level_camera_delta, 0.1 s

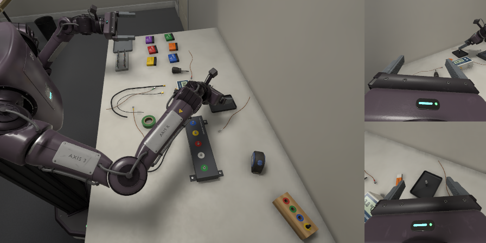R 139 612 635, 58 58 57, 70 0 -72, 110. L -238 441 902, 100 7 5, 2 40 -92, 110. Base. Camera 709, -2 78 62, 100 3 0

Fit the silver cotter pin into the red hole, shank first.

R499500499 L500500500500500500500 B500500500
